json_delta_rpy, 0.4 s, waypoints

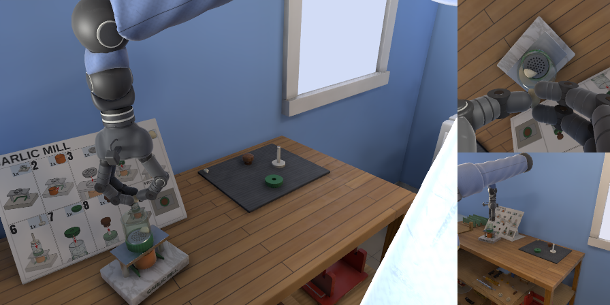R 635 293 190, 0 0 -100, 44 90 0, 1, tips 0 -14 158, 15 10 160, -15 9 160. Base. Camera 22 327 583, 82 -35 -45, -41 -91 -5

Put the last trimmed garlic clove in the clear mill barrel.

{"arm": {"position": {"x": -7.4, "y": 14.9, "z": -12.7}, "grip": 0.00, "thumb": {"thumb_x": 0.0, "thumb_y": 1.5, "thumb_z": -0.9}, "index": {"index_x": 0.0, "index_y": -3.6, "index_z": -1.9}, "middle": {"middle_x": 0.0, "middle_y": -0.7, "middle_z": -0.2}}, "base": {"forward": 0.0, "left": 0.1, "turn_left": 0.0}}
